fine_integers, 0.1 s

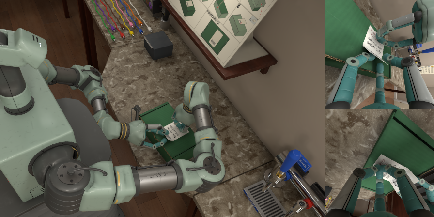R 530 -43 87, 0 18 -98, -100 -2 0, 0, tips 0 -5 146, 4 5 147, -7 4 147. L 443 -46 91, 86 -34 -37, 35 -14 93, 21, tips 0 18 147, 18 -10 148, -15 -8 147. Base. Camera 18 -571 1075, 39 50 -77, 84 -54 7
53037,-4342,8672,-21465,21081,1910,0,0,-498,14649,427,489,14652,-696,416,14662,44281,-4555,9094,16901,11407,7760,2080,0,1752,14687,1763,-1046,14811,-1525,-792,14677,0,0,0

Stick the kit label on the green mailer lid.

52953,-4378,8131,-21497,21110,1959,188,0,623,14020,-1013,-545,13709,781,-408,13749,42535,-4619,9279,16910,11385,7757,1804,0,1724,14713,1483,-777,14691,-1453,-870,14653,0,-5,-2
